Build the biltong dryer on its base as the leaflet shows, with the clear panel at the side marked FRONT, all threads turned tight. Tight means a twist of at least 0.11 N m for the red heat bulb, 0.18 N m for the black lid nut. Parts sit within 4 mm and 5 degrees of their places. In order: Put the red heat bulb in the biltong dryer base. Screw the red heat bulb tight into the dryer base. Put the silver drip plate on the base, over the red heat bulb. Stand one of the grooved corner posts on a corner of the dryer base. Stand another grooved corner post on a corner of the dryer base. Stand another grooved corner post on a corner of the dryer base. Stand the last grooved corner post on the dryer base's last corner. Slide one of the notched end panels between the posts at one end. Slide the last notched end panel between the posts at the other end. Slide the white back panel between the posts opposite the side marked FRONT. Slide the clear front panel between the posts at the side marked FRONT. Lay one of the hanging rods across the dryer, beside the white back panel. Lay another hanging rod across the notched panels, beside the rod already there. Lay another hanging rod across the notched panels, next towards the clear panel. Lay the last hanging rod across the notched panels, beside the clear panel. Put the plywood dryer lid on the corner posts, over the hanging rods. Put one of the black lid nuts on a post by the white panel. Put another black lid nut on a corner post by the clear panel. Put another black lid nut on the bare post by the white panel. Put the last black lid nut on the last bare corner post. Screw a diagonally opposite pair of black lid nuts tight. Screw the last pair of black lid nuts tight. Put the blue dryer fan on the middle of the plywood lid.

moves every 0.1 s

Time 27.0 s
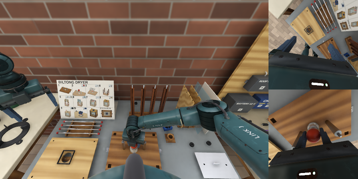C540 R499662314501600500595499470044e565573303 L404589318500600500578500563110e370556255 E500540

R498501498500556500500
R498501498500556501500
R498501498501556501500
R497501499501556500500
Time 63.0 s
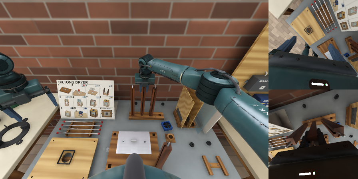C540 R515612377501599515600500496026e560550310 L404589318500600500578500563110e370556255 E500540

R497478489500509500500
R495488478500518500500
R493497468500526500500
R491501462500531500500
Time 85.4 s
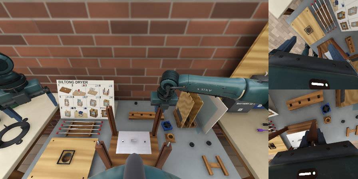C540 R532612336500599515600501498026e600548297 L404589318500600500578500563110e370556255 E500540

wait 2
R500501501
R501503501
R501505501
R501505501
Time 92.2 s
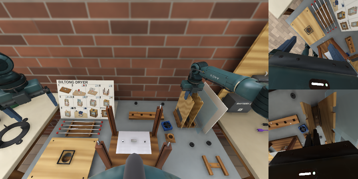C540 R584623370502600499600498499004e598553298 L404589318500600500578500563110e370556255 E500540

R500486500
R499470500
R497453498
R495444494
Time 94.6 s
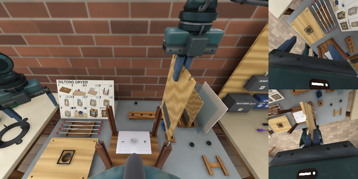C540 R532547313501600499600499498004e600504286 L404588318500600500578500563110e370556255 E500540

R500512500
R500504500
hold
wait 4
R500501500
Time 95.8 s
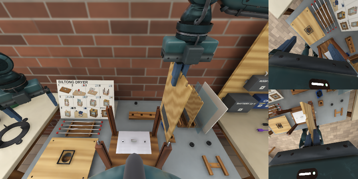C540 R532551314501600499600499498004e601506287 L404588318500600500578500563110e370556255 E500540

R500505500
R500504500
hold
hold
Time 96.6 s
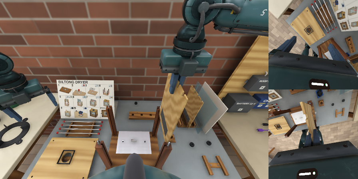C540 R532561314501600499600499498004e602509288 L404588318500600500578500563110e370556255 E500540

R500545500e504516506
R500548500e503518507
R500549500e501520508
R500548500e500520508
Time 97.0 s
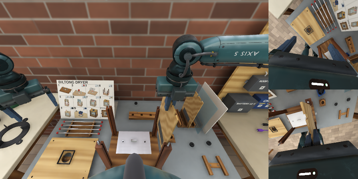C540 R532582313501600499600499499004e603517291 L404589318500600500578500563110e370556255 E500540

R500548500e499521508
R500548499e498522508
R500548499e497522508
R500546500e496522508
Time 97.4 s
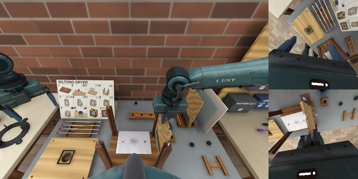C540 R532604313500600499600500499004e602527294 L404588318500600500578500563110e370556255 E500540

R500543500e496521507
R500533500e496515505
R500523500
R500514500
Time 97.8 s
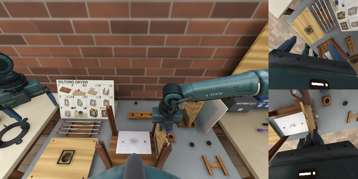C540 R532617313500600499600500499004e600534297 L404588318500600500578500563110e370556255 E500540

R500508500
R500504500
hold
hold
R500501500500500500518
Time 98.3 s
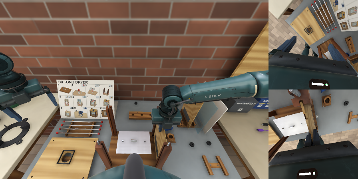C540 R532618313500600499600500499004e600535297 L404588318500600500578500563110e370556255 E500540

hold
hold
hold
hold
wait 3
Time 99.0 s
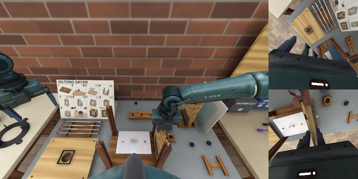C540 R532619313500600499600500499022e600535297 L404588318500600500578500563110e370556255 E500540

R500486500
R500471500
R500457500
R500450500
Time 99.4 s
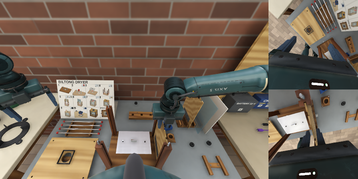C540 R532607313500600499600500499022e602530296 L404588318500600500578500563110e370556255 E500540

R502453502500503500500
R505461505500507500503e506480491
R510475510499515500500e506487492
R515489514499522500500e509496492
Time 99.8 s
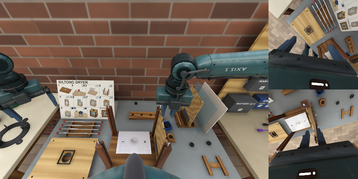C540 R534591316500600499599500487025e604522292 L404589318500600500578500563110e370556255 E500540

R521497518500528500500e511500491
R524500520500532500500e512500490
R524501521500534500500
R524502521501534500500
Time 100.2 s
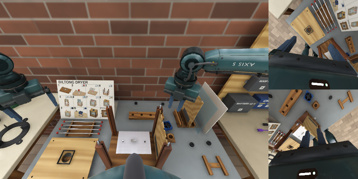C540 R544590324500600499582500443025e609522288 L404589318500600500578500563110e370556255 E500540

R524502521501533500500
R525502521500534500500
R525501521500534500500
R524501522500534500500e504500496
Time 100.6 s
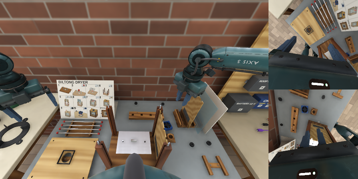C540 R555591333499600500543500410025e612524285 L404589318500600500578500563110e370556255 E500540

R524501522500534500500e502498497
R524501521501533500500e501500499
R525501521501534500500e501502500
R525501521500534500500e499502502
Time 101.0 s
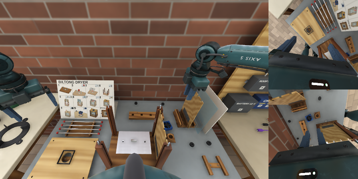C540 R566592343499600500493500400025e613524285 L404589318500600500578500563110e370556255 E500540

R524502521500533500500e497502504
R523502521500533500500e496500504
R524501521500534500500
R525500522500534499500
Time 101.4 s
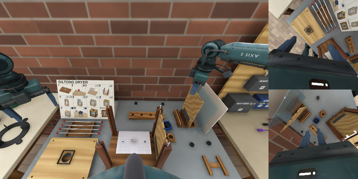C540 R576592352500600500444500417025e611524286 L404588318500600500578500563110e370556255 E500540

R525501521500534499500
R524502521500534500500
R524502521500534500500
R524501521500533500500
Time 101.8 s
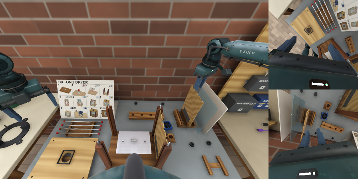C540 R587593361500600499410500456025e608526290 L404588318500600500578500563110e370556255 E500540

R522502519500530500500
R519505517500527500500
R515514513500521499500
R510522509500514499500
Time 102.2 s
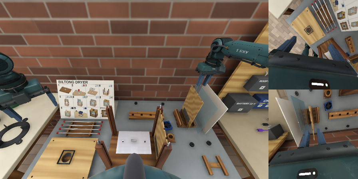C540 R595595368500600499400500492025e603530295 L404588318500600500578500563110e370556255 E500540

R505524505
R502519502501502500500
R500511500
hold
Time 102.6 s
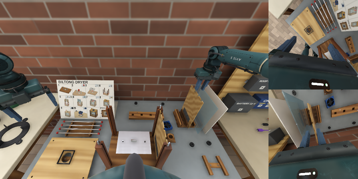C540 R597604370500600499400500502025e601534296 L404588318500600500578500563110e370556255 E500540

hold
hold
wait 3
R499513500500500499500
R498526499500500498495
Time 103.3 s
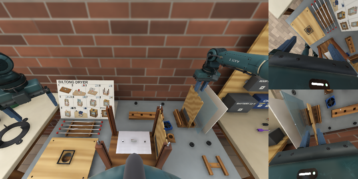C540 R596608370501600499400501502025e601535297 L404588318500600500578500563110e370556255 E500540

R499533499
R500532500
R500528500
R500522500
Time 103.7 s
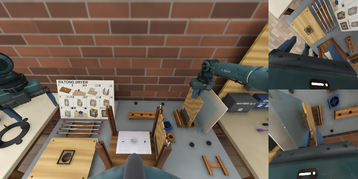C540 R596621369502600499400502502020e599542298 L404588318500600500578500563110e370556255 E500540

R500512501
hold
R500500500
R500500500500500500480
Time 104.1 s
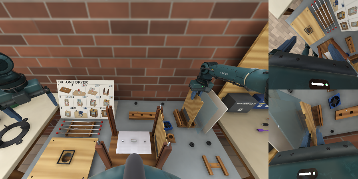C540 R596623369502600499400502501019e599544298 L404588318500600500578500563110e370556255 E500540

hold
R500500500
hold
hold
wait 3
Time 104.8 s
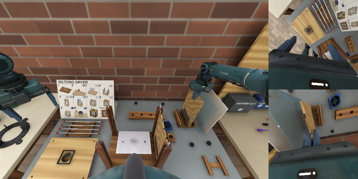C540 R596623369502600499400502501004e599544298 L404588318500600500578500563110e370556255 E500540

R500486500e502488499
R499470500
R498454498
R495446494
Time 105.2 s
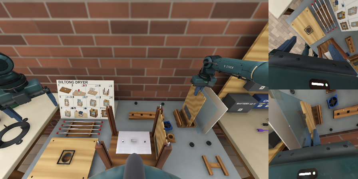C540 R596612369502600499400502501004e601537297 L404589318500600500578500563110e370556255 E500540

R490443487
R484445480
R482446477
R480447476
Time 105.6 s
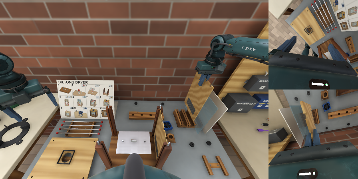C540 R590587362502600500400502502004e608523289 L404589318500600500578500563110e370556255 E500540

R480447475
R481448475e505475484
R480448475e502475485
R479449475e500477487
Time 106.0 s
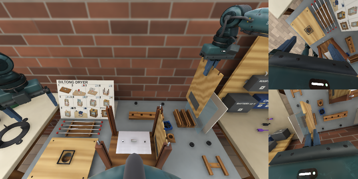C540 R582564351502600500400502502004e610513282 L404589318500600500578500563110e370556255 E500540

R474451475
R467456476
R457465477
R449475479
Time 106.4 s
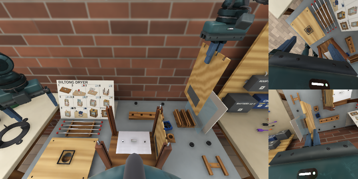C540 R567545341502600500400502502004e607504279 L404589318500600500578500563110e370556255 E500540

R445487482
R441494484e474484510
R440498486e471484511
R440499486500500501500e468487513
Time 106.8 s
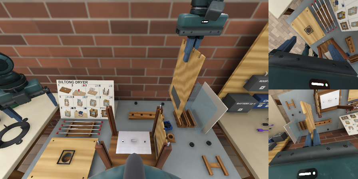C540 R542542334502600500400502502004e597497283 L404589318500600500578500563110e370556255 E500540

R440499486e466489513
R441499486e463489512
R441499486e459490511
R441500486e457492509
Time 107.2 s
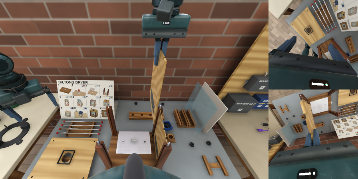C540 R519541328502600500400502502004e580492289 L404589318500600500578500563110e370556255 E500540

R440499486e454493507
R440499485e452495505
R441499485500500501500e451497503
R442499486e450500500
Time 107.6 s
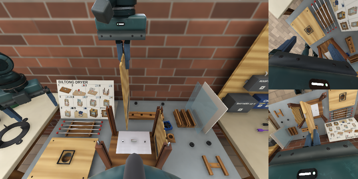C540 R490541321501600499400501502004e559490291 L404589318500600500578500563110e370556255 E500540

R447499488e452502498
R453501488e457504496
R466508491
R480515495
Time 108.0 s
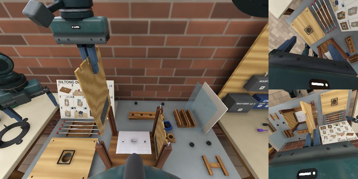C540 R471541316501600499400501502004e540492290 L404589318500600500578500563110e370556255 E500540

R491519499
R498519500
R500511500
R501503500
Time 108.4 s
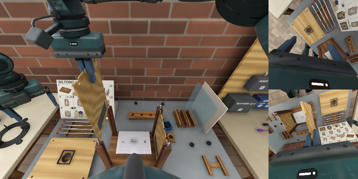C540 R467549315501600499400501502004e539494292 L404589318500600500578500563110e370556255 E500540

hold
hold
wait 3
R500501500
R499503501
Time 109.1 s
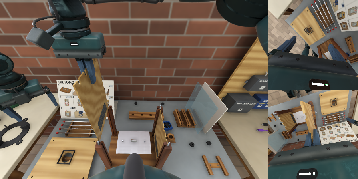C540 R468550315501600499400501502004e539494292 L404589318500600500578500563110e370556255 E500540

R499505501
R500505501
R500505500
R500505500
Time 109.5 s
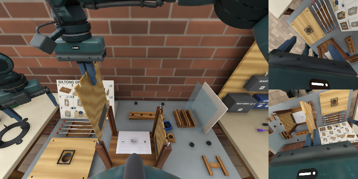C540 R467552316501600499400501502004e539495292 L404589318500600500578500563110e370556255 E500540

R500505500
R500503500
hold
hold
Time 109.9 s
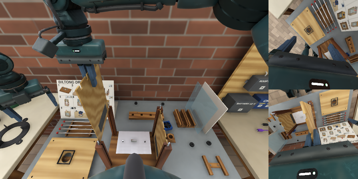C540 R467553316501600499400501502004e539495293 L404589318500600500578500563110e370556255 E500540

R500512500
R500526500
R500538500
R500545500
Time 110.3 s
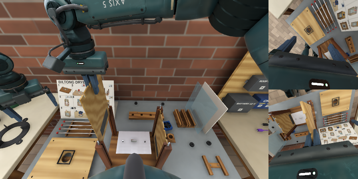C540 R467563316501600499400501502004e539498295 L404589318500600500578500563110e370556255 E500540

R500548500
R500549500
R500549500
R500549500
